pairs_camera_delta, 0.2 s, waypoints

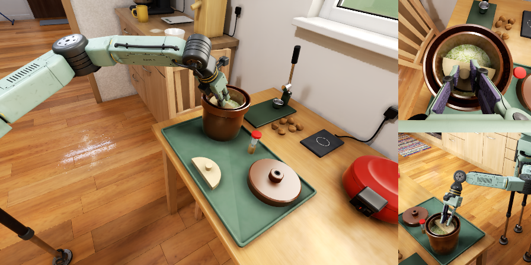R 80 -129 732, 35 32 88, 72 51 -47, 22. Camera 569, 6 -74 -67

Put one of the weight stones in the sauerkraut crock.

position x=+0 y=-3 z=-4 rotation rx=-0.1 ry=-0.8 rz=+1.7 grip=-9
